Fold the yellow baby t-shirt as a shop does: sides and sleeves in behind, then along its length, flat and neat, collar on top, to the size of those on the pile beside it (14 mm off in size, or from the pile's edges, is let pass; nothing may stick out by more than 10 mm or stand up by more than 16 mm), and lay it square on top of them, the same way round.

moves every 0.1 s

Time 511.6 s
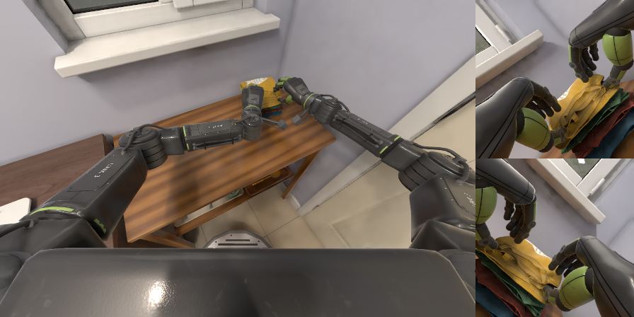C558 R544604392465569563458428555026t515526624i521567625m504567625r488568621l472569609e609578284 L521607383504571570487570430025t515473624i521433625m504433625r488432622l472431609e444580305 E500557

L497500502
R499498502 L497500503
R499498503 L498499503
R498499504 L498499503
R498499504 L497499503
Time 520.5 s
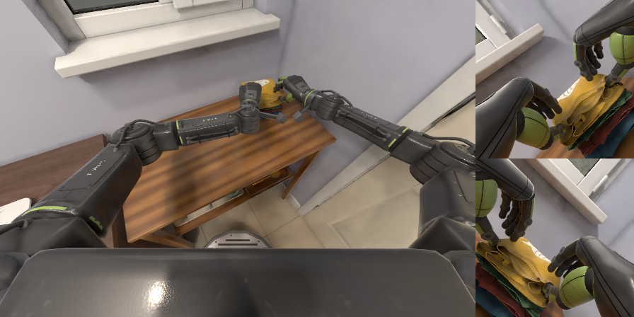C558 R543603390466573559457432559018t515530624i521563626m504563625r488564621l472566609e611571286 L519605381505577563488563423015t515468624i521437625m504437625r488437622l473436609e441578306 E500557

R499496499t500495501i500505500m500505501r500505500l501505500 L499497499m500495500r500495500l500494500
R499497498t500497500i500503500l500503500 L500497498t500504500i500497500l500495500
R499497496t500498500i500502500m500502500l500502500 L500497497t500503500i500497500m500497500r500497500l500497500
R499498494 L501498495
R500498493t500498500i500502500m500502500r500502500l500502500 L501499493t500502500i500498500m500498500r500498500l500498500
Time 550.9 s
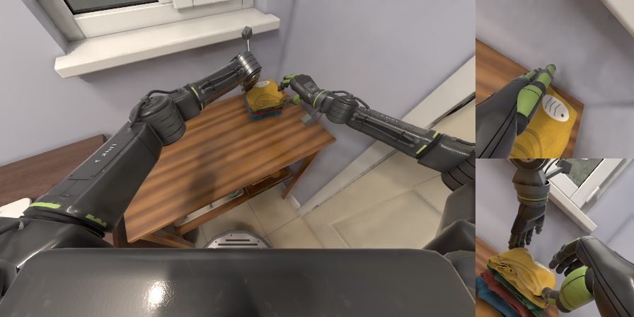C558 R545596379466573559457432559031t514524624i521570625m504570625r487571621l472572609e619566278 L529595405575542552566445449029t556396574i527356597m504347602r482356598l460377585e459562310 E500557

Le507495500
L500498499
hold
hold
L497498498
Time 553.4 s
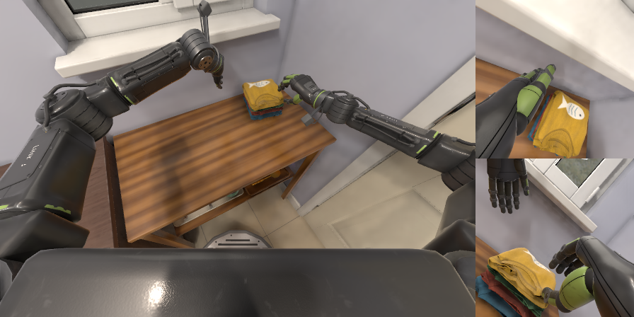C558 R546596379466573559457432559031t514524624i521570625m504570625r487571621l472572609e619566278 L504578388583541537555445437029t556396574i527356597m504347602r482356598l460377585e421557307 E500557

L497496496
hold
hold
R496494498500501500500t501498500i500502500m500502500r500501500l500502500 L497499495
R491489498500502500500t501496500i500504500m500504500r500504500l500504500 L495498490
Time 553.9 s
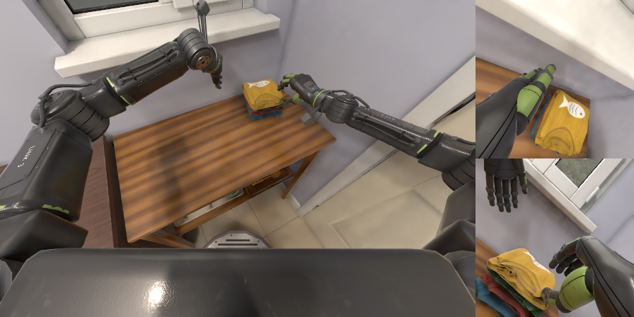C558 R545595379466573559458432560033t515523624i521571625m504571625r487572621l472573609e619566278 L504578387583541536555445437029t556396574i527356597m504347602r482356598l460377585e419557306 E500557

R488486497501502500500l500504500 L492498487
R486484495501502500500t500494500i500505500m500505500r500505500l500505500 L491498485
R485483494500502500500l500504500e498490506 L491498483
R484482493500503500500t500495500i500505500m500505500r500505500l500505500e497487508 L490498482
R483481491500503500500t500493500i500507500m500507500r500507500l501504500e497490507 L489498482
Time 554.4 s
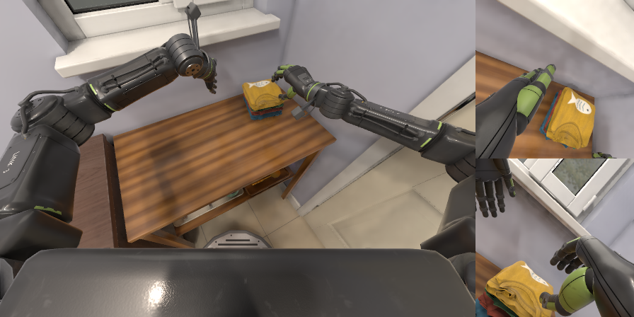C558 R538587377468573561460431561046t515516624i521577625m504577626r487578621l472580609e618562281 L500577379583541537555445437029t556396574i527356597m504347602r482356598l460377585e412557303 E500557

R481481489500503500500t500495500i500505500m500505500r500505500l500505500e496492507 L489498481e484498492
R481481488t500489500i500511500m500511500r500511500l500511499e495494507 L489498481
R481482486500502500500t500495500i500504500m500504500r500504500l500505500e495494507 L488498482
R482482484500503500500t500487500i500512500m500513500r500513500l500508497 L489499482
R482483482500503500500t500495500i500504500m500505500r500505500l500504499 L489498482
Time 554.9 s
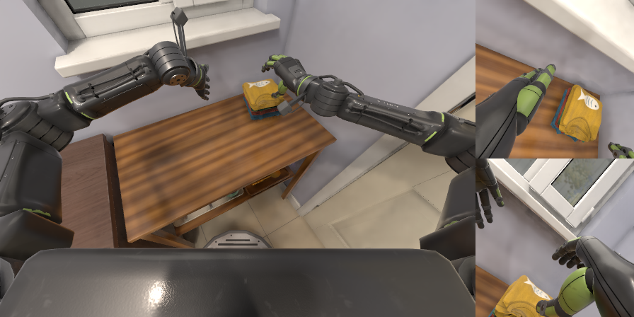C558 R528577370472573563464432563076t515502625i521592626m504592626r487593622l472592608e616558284 L493577369583541537555445437029t556396574i527356597m504347602r482356598l460377585e403557298 E500557

R483484482500502499500t500487500i500513500m500513500r500511500l500511495 L490497483
R485486483501502499500t500494500i500506500m500506500r500506500l500504499 L491499485
R487489484500502500500t500490498i500510498m500511499r500508500l500508496 L492499488
R489491486r500507500 L493499490
R493493492r500506500 L496499493
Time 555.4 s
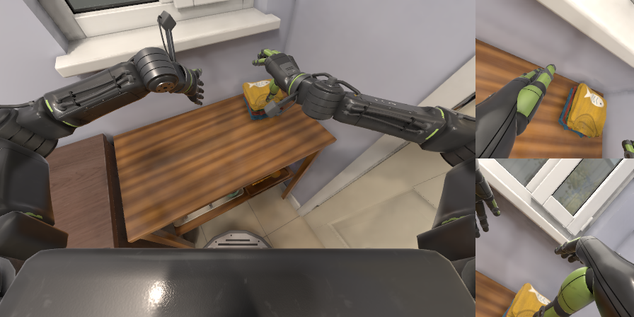C557 R521571362474573563465432564096t515489623i521605625m504606625r487605622l472604603e614556288 L489576362583541536555444437029t556396574i527356597m504347602r482356598l460377585e398557294 E500557

R498497497
hold
hold
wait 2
L501499499
hold
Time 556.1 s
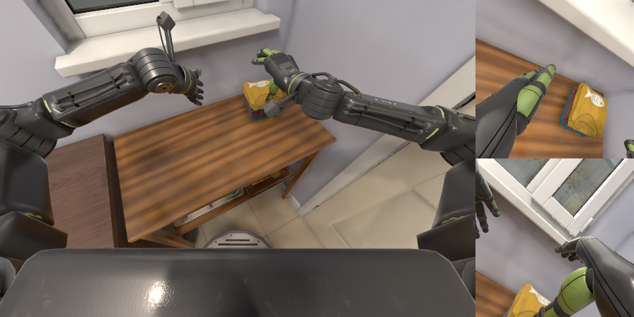C557 R521571362474573563465432564096t515488623i521606624m504606625r487607622l472604602e613556288 L489576362584541536555444437029t556396574i527356597m504347602r482356598l460377585e397557293 E500557

hold
hold
R500499499
hold
hold
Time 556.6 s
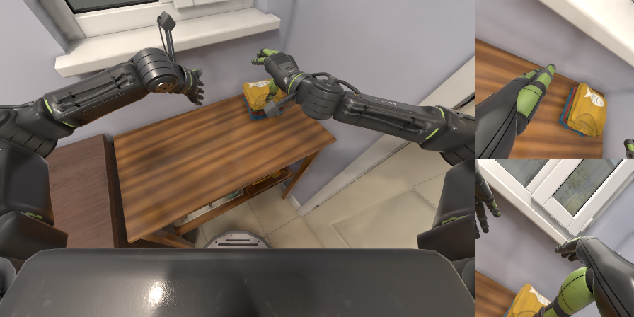C557 R521571362474573563465432564096t515488623i521606624m504606625r487607622l472604602e613556288 L489576362584541536555444437029t556396574i527356597m504347602r482356598l460377585e397557294 E500557

hold
hold
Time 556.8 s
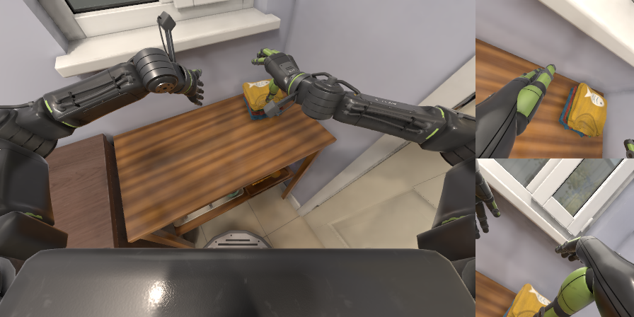C557 R521571362474573563465432564096t515488623i521606624m504606625r487607622l472604602e613556288 L489576362584541536555444437029t556396574i527356597m504347602r482356598l460377585e397557294 E500557

hold
R500499499
done
